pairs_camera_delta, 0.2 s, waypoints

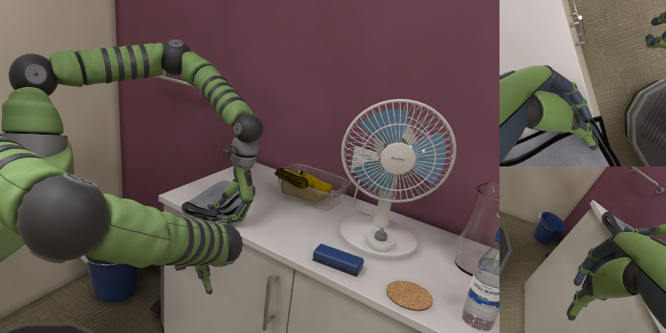R -104 273 1078, -1 80 59, -34 -56 76, 30, tips 15 18 147, 23 64 144, 6 63 143. L -92 121 1262, -67 60 44, -63 -77 9, 25, tips 15 -23 148, 22 -61 142, 6 -65 142. Camera 1429, 7 -92 -38

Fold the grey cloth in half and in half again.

R: position x=+0 y=+0 z=+0 grip=-1 thumb thumb_x=+0 thumb_y=+0 thumb_z=+0 index index_x=+0 index_y=+0 index_z=+0 middle middle_x=+0 middle_y=-1 middle_z=+0 | L: position x=+1 y=-6 z=-2 rotation rx=+0.2 ry=-0.2 rz=+0.3 grip=-21 thumb thumb_x=+0 thumb_y=-14 thumb_z=-1 index index_x=-1 index_y=+9 index_z=-2 middle middle_x=-1 middle_y=+7 middle_z=-1
